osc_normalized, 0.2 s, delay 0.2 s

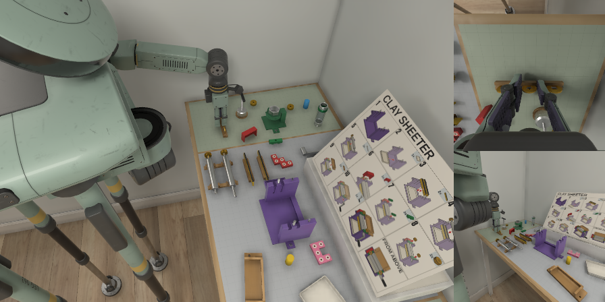R 529 240 32, 1 0 -100, 24 97 0, 28. Base. Camera 207 -512 877, 26 56 -79, 90 -43 -1

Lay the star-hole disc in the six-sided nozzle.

[-0.003, 0.000, 0.023, 0.000, 0.000, 0.000, 0.57, 0.000, 0.000, 0.000]
